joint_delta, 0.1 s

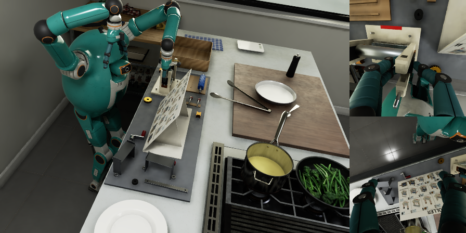R joints 4 143 42 93 -31 108 128, 278 -265 405, 0 0 -100, 0 100 0, 126, tips 0 -75 146, 12 74 147, -12 74 147. L joints 128 53 -105 112 -60 80 -3, 367 121 140, -5 18 -98, 23 -96 -19, 20, tips 0 18 145, 12 -19 146, -12 -19 146. Torso joints 485. Base. Camera 979 -1299 1078, -27 74 -62, 90 42 10

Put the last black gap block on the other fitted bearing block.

R500499500500500500500500 L495498499503495493504485t500483493i500513496m500513496 B500500500
